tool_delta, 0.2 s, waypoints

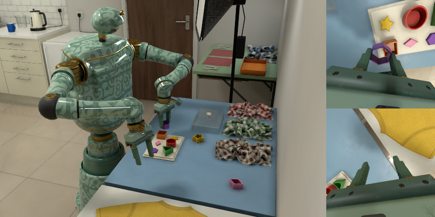R -86 704 1040, 20 97 -16, -66 1 -75, 61. L -7 771 1456, 1 100 0, -65 1 -76, 45. Base. Camera 1638, -1 43 90, 100 2 0

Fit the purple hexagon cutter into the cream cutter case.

R500500500 L515540499499500504497
